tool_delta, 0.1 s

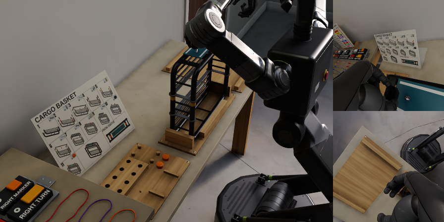R 349 788 1875, -70 61 37, 54 79 -29, 41, tips 15 19 124, 24 75 125, 6 75 125, -10 40 66, -21 39 60. L 112 748 1427, 0 100 0, 96 1 29, 14, tips 15 -26 125, 15 -65 126, 7 -45 63, -10 -42 56, -22 -42 51. Base. Camera 1180, 0 60 80, 100 0 0

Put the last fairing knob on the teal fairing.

R500500500500500500501t500499500i500500501m500501500r500500500l500500500 L515515506500500496486t501487497i501512497r500500500l501500500 B500500500
